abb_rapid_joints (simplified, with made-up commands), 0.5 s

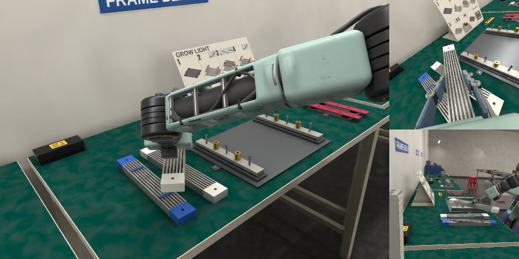R joints -85 75 -61 78 6 49 -89, 567 328 926, 62 -51 -60, -63 -78 0, 49. Torso joints 372. Base. Camera -24 723 1302, 71 -56 -43, -63 -77 -5
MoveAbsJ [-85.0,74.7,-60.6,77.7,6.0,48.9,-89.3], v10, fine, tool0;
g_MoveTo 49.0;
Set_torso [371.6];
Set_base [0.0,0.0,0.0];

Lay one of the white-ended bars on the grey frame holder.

MoveAbsJ [-83.9,73.4,-63.0,88.0,9.4,55.0,-83.7], v300, fine, tool0;
g_MoveTo 37.8;
Set_torso [370.6];
Set_base [0.1,-0.1,0.0];
